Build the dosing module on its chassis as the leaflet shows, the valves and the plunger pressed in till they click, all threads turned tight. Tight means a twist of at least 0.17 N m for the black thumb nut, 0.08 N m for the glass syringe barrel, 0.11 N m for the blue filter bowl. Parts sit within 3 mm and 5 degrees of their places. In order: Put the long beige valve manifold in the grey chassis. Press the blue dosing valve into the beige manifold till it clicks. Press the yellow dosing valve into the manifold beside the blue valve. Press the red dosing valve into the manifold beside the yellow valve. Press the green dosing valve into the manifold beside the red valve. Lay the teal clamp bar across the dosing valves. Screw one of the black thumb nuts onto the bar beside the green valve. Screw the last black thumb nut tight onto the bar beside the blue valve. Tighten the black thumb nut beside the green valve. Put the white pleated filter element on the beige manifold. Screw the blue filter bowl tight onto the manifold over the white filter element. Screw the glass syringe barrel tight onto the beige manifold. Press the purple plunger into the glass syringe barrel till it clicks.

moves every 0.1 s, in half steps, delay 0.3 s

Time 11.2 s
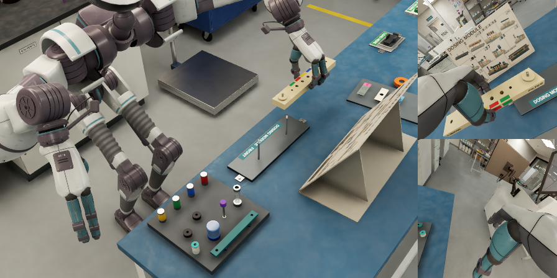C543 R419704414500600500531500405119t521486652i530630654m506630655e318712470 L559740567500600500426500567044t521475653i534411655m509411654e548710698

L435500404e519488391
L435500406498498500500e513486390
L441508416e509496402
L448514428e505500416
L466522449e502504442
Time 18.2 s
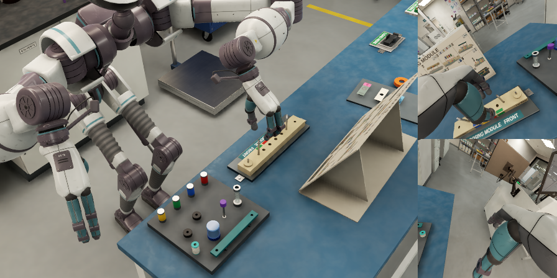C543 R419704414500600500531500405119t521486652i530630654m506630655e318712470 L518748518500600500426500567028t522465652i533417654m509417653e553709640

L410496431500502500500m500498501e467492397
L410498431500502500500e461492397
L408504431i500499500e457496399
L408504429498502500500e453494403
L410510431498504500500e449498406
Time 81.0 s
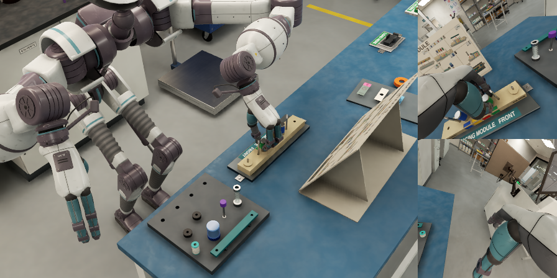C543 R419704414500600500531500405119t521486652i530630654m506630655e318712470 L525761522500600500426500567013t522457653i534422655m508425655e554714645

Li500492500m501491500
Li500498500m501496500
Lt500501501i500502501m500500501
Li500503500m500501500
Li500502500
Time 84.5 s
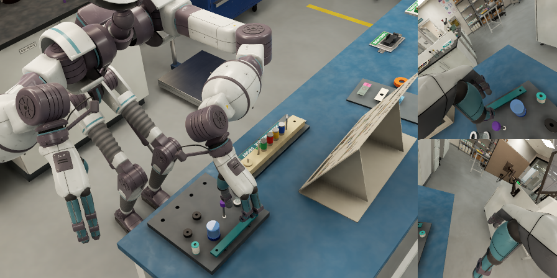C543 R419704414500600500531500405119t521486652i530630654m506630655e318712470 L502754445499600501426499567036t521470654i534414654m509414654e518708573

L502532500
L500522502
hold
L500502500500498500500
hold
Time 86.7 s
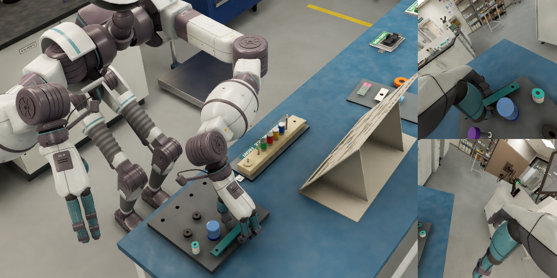C543 R419704414500600500531500405119t521486652i530630654m506630655e318712470 L502768443500600500425500566027t521465653i534418654m509418655e517715572

Lt500495500i500505500m500506500
Lt500500499i500505500m500501499
Lt500498499i500501500m500502499
Lt500490498i499503499m500505498
Lt501481495i499505498m499509497
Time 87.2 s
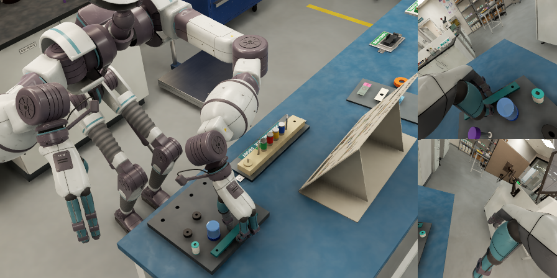C543 R419704414500600500531500405119t521486652i530630654m506630655e318712470 L502768443500600500425500566020t521463654i534423655m509423655e517715572

Lt502476493i499509497m499511496
L500496500t502478493m499511495
L502484502i499510497m499512495
L502468504i498510497
L506448514e510468510
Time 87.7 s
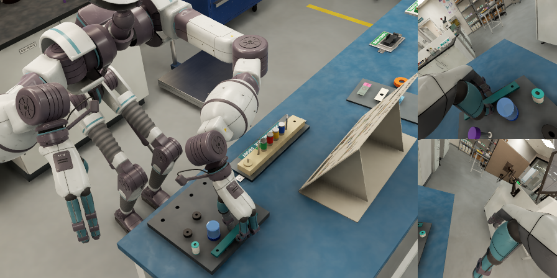C543 R419704414500600500531500405119t521486652i530630654m506630655e318712470 L502768443500600500425500566017t522460653i534423655m509424655e517715572

L509434526e517462519
L519428547e533456537
L524434567
L533444585
L537454597
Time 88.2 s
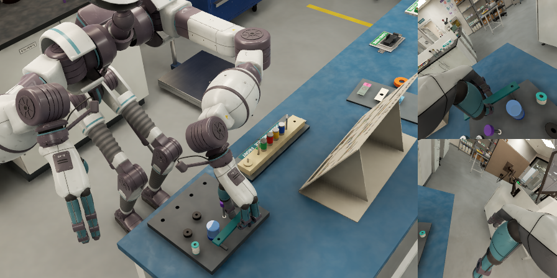C543 R419704414500600500531500405119t521486652i530630654m506630655e318712470 L504755448500600500425500566017t522460653i533423655m509424655e521708576

L541466605e563484590
L541472607e559484594
L541480609502500500500e555488598
L541484609e551496600
L541490611e547498603
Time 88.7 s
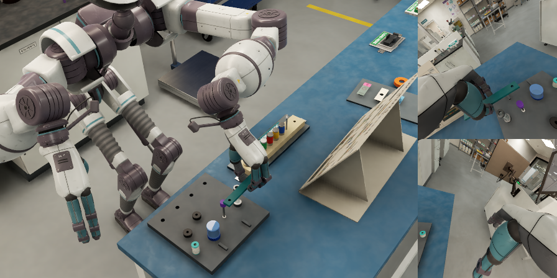C543 R419704414500600500531500405119t521486652i530630654m506630655e318712470 L513744473500600499425501566017t522460653i533423655m509424655e537703598

L543494611e543502607
L543494609502502500500e537504607
L541500611e533508611
L541502609e527508611
L541506607e521508611
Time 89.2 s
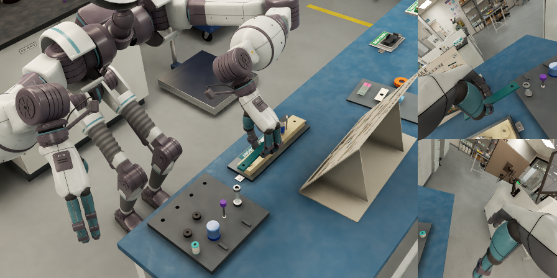C543 R419704414500600500531500405119t521486652i530630654m506630655e318712470 L523741500501600499426501567017t522460653i533423655m509424655e549703625

L537512597e515512602
L531516583e509514588
L522524561e506518566
L515528536e503514542
L508524516
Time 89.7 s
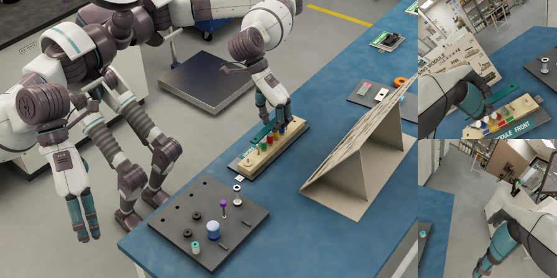C543 R419704414500600500531500405119t521486652i530630654m506630655e318712470 L533744528500600499426501567017t522460653i533423655m509424655e554706652

L502514506
L498508502
hold
hold
hold
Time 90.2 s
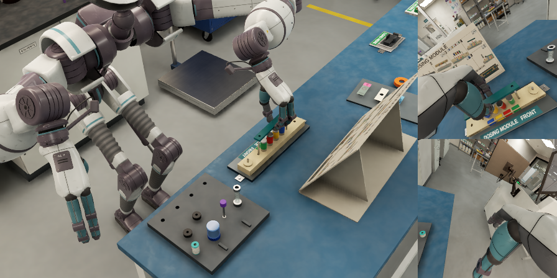C543 R419704414500600500531500405119t521486652i530630654m506630655e318712470 L535748531500600500426500567017t522460653i533423655m509424655e554708658

hold
L500506500498502498500
L498512502496504496500
L498514502
L500510502
L502506498
hold
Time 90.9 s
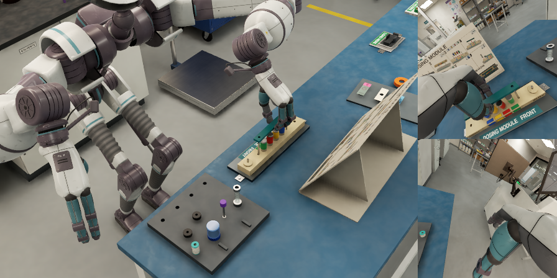C543 R419704414500600500531500405119t521486652i530630654m506630655e318712470 L534750531502600498427503568017t522460653i533423655m509424655e554710659

L500502500
L498502504
L498504502t501479493m500511496
L500506500
hold
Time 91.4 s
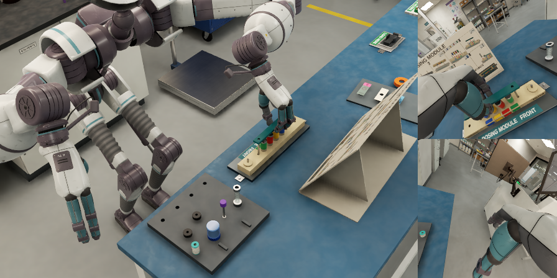C543 R419704414500600500531500405119t521486652i530630654m506630655e318712470 L535751531502600498427503568017t522460653i533423655m509424655e554710659

hold
hold
L502506498
L504512498
L502512502
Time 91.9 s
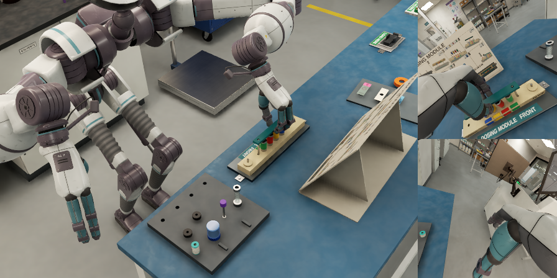C543 R419704414500600500531500405119t521486652i530630654m506630655e318712470 L535752531502600498427503568016t522460653i533423655m510424655e555711659

L498506506
L494504504
L494506498
L498508496
L502510498
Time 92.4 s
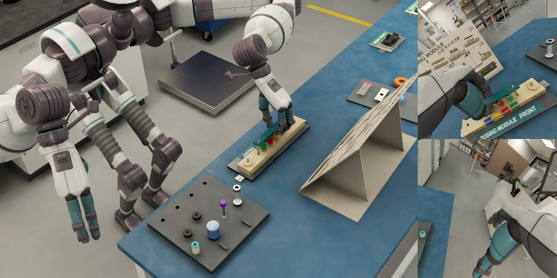C543 R419704414500600500531500405119t521486652i530630654m506630655e318712470 L534754532502600498427503568016t521460653i533423655m510424655e555712659

L502514498
L502512500
L500508500
hold
hold
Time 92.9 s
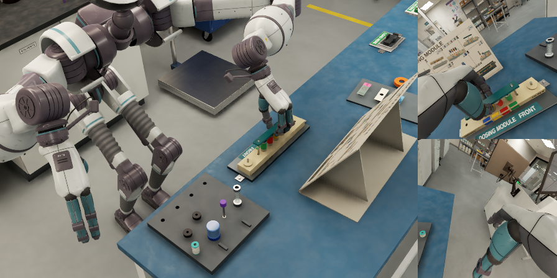C543 R419704414500600500531500405119t521486652i530630654m506630655e318712470 L535755531502600498427503568016t521460653i533423654m510424655e555713659

hold
L500504500t500489497i500505498m499506497
L500502500t500499500i500501500m500501500
Lt500501500i500499500m500499500
hold
Lt500500499i500499500m500499500
Lt500501500i500499500m500499500
Lt500505500i500495500m500495500
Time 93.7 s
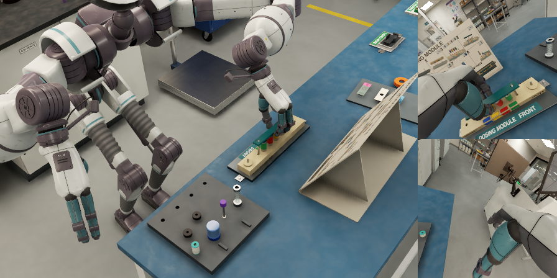C543 R419704414500600500531500405119t521486652i530630654m506630655e318712470 L535755531502600498427503568020t521462653i533422655m510422656e555713659

Lt500509500i500491500m500491499
Lt500507500i500493500m499493499
Lt500503500i500498500m499497499
Lt500496500i500503500m499504500
Lt500494500i500505500m500505500
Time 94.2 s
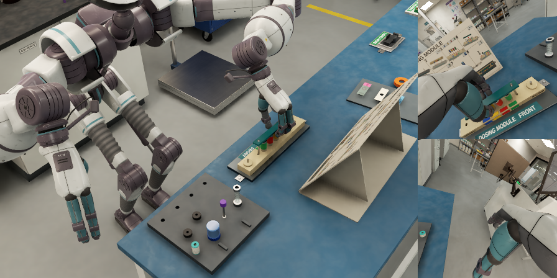C543 R419704414500600500531500405119t521486652i530630654m506630655e318712470 L535755531502600498427503568033t521468653i534415655m510416655e555713659

Li500505500m500505500
Li500502499m500501499
Lt501491498i500504499m500504498
Lt500499500i500501500m500501500
Lt501493498i500504499m500504499
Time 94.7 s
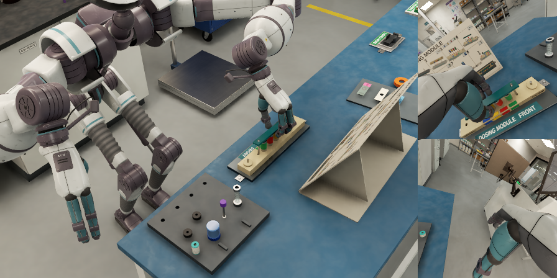C543 R419704414500600500531500405119t521486652i530630654m506630655e318712470 L535755531502600498427503568025t521465653i534419654m509419654e555713659

Lt501488496i499506498m500506498
hold
L504500496t501490497i499505499
Lt501492498m499504499
L500498500e500492502
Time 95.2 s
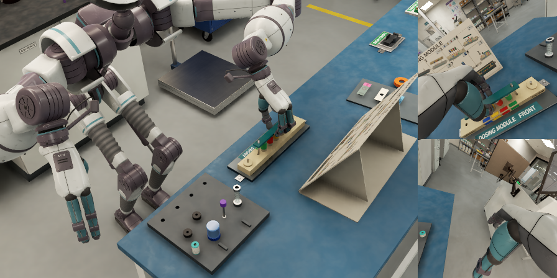C543 R419704414500600500531500405119t521486652i530630654m506630655e318712470 L535755531502600498427503568018t522460652i533421654m509422653e555713659

L494500506i500503500m500502500
L496500504t500493499i500502500
L500500500t500495499m500502499
L502500498t500498499i500502499m500502499
L502500498t500499500m500501500
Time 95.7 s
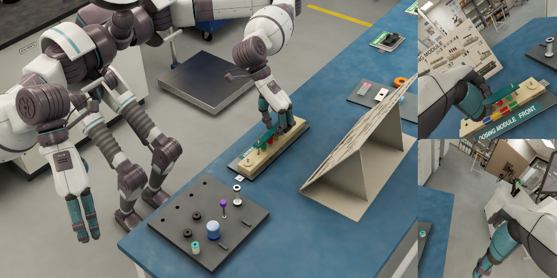C543 R419704414500600500531500405119t521486652i530630654m506630655e318712470 L534755532502600498427503568018t522460652i534421654m509421654e555712659

Lt500501500i500500499
Lm500499500
Li500500501m499500500
Lt500497500i500501501m500501500
L500498500i500501500
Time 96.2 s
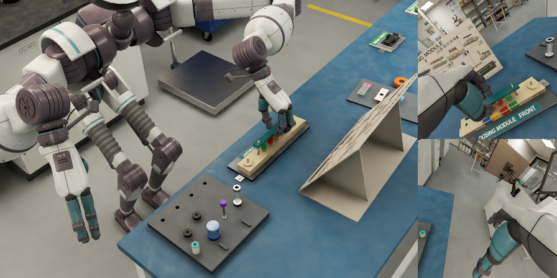C543 R419704414500600500531500405119t521486652i530630654m506630655e318712470 L535755531502600498427503568021t522462653i534421654m509422654e555712659

L500486500t500499500m500501500
L498472498t500501500i500500499m500499500
L488462486t500502500i500499500
L475464471502500502500t500503500i500497500m500497500
L458472447502498502500t500507500i500493500m500493500e494474426
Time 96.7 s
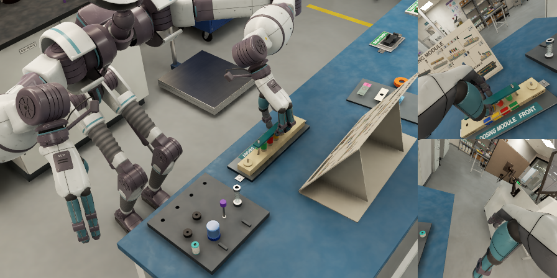C543 R419704414500600500531500405119t521486652i530630654m506630655e318712470 L535753531502600498427503568020t522462653i534422654m509421654e555711659

L442480428502496502500e491472406
L431486416502494502500t500505500i500496501
L427492412502494502500
L425496410500494500500e472490379
L425500410500494500500e466486383
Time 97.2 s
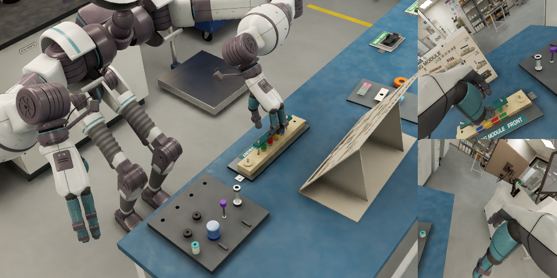C543 R419704414500600500531500405119t521486652i530630654m506630655e318712470 L523746517500600500425500566034t521469653i534415654m509414654e553706640

L425502410500494500500e459488385
L423502410500496500500e453492387
L423508410500496498500e447496388
L425510410498494498500e445498396
L425514410498494500500e439502398
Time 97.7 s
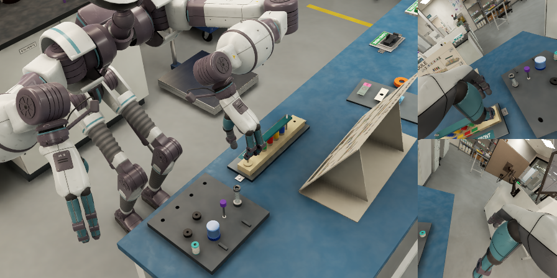C543 R419704414500600500531500405119t521486652i530630654m506630655e318712470 L502746492500600501422499562035t521470653i534414655m509414654e543703609

L427518412500494500500e435506402
L427524414500496500500e431510406
L431532416498496500500e431514414
L440540428498496500500e440518432
L452548443498496500500e452522449
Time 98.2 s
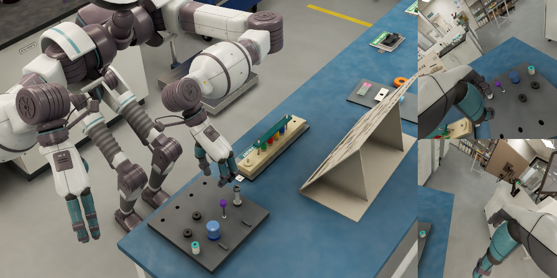C543 R419704414500600500531500405119t521486652i530630654m506630655e318712470 L482750469500600501419499558035t521470653i534414655m509414654e527704583

L471550465
L485546482
L498532494
L498518498498500500500
L500506500
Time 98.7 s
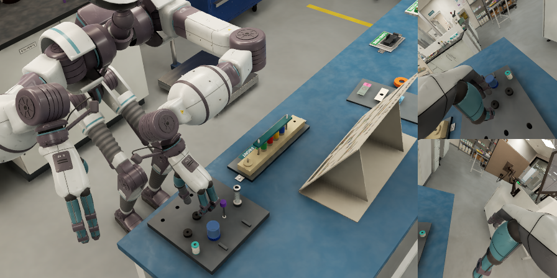C543 R419704414500600500531500405119t521486652i530630654m506630655e318712470 L473762458500600501418500557035t521470653i534414655m509414654e515709570

hold
hold
hold
hold
L498510500
L498520500
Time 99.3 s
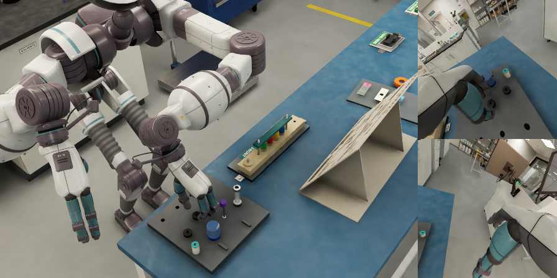C543 R419704414500600500531500405119t521486652i530630654m506630655e318712470 L473763458500600500418500557035t521470653i534414655m509414654e515711570

L498524500
L500518500t500499500i500503500m500502500
L500512500t500495500i500506500m500505500
L500508500i500506500
Li500506500m500505500
Lt500497500i500506500m500505500
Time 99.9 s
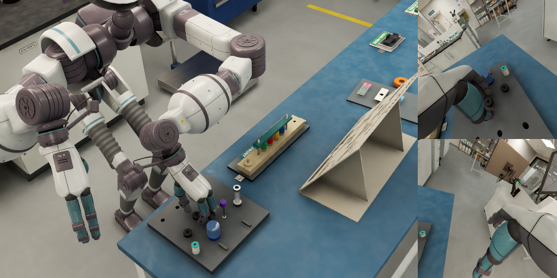C543 R419704414500600500531500405119t521486652i530630654m506630655e318712470 L473768458500600500418500557034t521469653i534416655m509415654e515714570

Lt500497500i500506500m500505500
Lt500497500i500506500m500505500
Lt500496500i500507499m500505500
Lt500501500i500501499m500505500
Lt500499500i499503499m500501500
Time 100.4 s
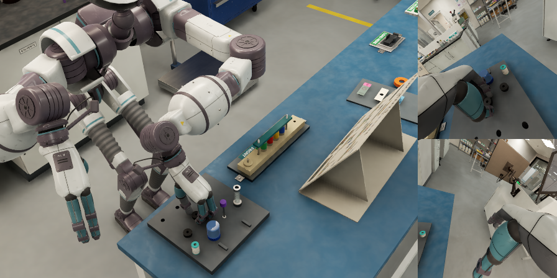C543 R419704414500600500531500405119t521486652i530630654m506630655e318712470 L473768458500600500418500557019t521464653i534425655m509424654e515714570

Lt501493498i499504499m500502499
Lt501487497i499506499m500503498
hold
L500498500i499506498m500504498
L502486502e500486500
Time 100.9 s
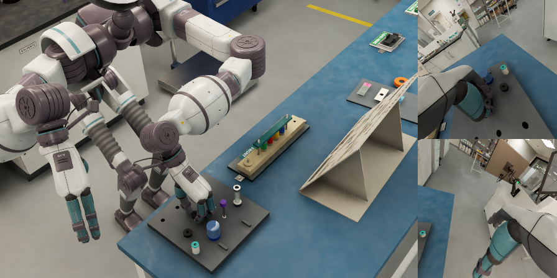C543 R419704414500600500531500405119t521486652i530630654m506630655e318712470 L473768458500600500418500557016t521464653i534428655m509426655e515714570

L502470502e500476500
L508446508500498500500e506466508
L513432518500496500500
L527424533500492500500
L539430549500490500500
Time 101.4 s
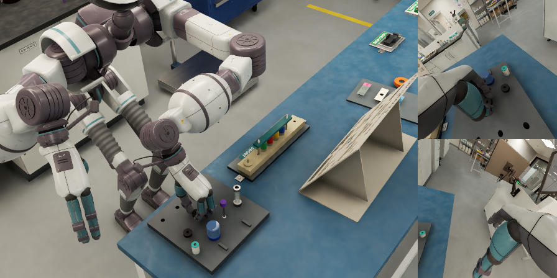C543 R419704414500600500531500405119t521486652i530630654m506630655e318712470 L473764458500600500417500556015t522462653i534428655m509426654e515710571

L552436562500486500500t501488497i498507498m499505498e543464549
L562446572502484500500t501487497m499506498e546462557
L566458580502482500500t501486496i498508497m499506497e548442569
Re500502500 L567468584502482500500e548446575
L569478586502480500500e548462575
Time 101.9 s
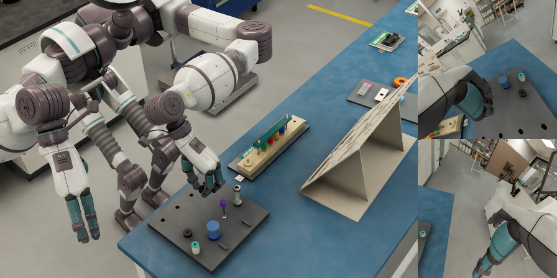C543 R419705414500600500531500405119t521486652i530630654m506630655e318712470 L484746472500600499412501548015t522462653i534428655m509426654e524701581

L571486586502480500500e542456579
L573492588502480500500e539456583
L571494588502482500500e535454587
L569498586502482500500e531458587
L567504584502482500500e528474579
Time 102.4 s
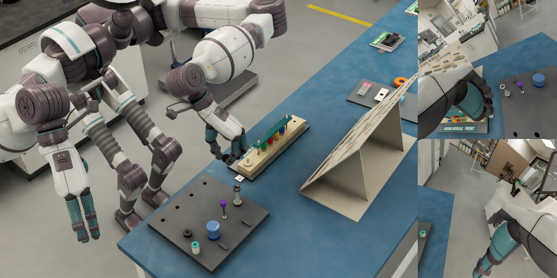C543 R419705414500600500531500405119t521486652i530630654m506630655e318712470 L500740491500600499406501534014t522462653i534428655m508427654e536689601

L560510572502482500500e528498569
L548522559502486500500e522510553
L533528539502492500500t500488497i499507498m500505499
L519526523502496500500t499491498i499506498m500503499
L508522510
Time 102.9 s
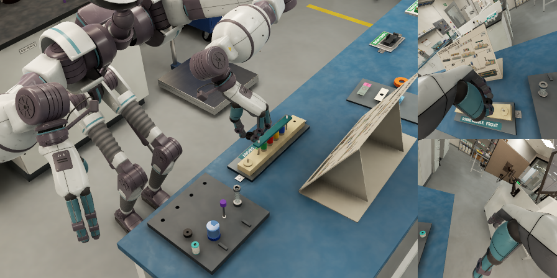C543 R419704414500600500531500405119t521486652i530630654m506630655e318712470 L518742513500600499402500518014t522462653i534428655m508427654e544685621

L502514502502498500500m500504498
L500508500
hold
L500500500
hold
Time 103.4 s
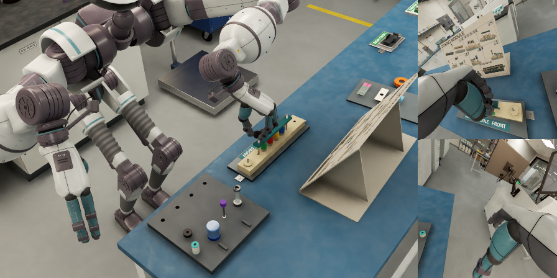C543 R419704414500600500531500405119t521486652i530630654m506630655e318712469 L520746516500600500401500515015t521462653i534429655m508426654e545687623

hold
hold
L504506496
L506510494
L506514496
L502512498
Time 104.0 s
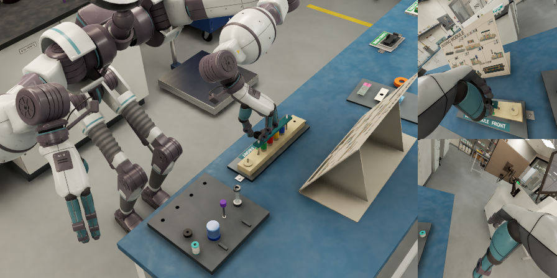C543 R419704414500600500531500405119t521486652i530630654m506630655e318712469 L521747516500600500401500515015t521462653i534429655m508426654e545687623

L500510500
L500508500
L500504500
hold
hold
